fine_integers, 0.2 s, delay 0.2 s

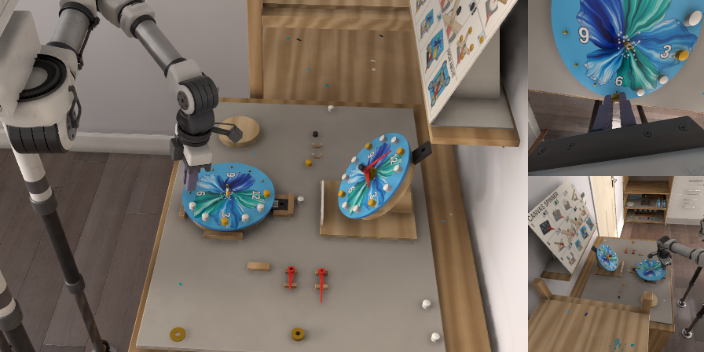R 479 83 75, -15 -6 -99, 35 -94 0, 13. Base. Camera 659 -942 1089, -1 72 -70, 100 1 -1
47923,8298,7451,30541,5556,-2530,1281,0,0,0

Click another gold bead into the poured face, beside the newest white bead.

47780,8126,7104,30511,5667,-2530,0,4,2,1
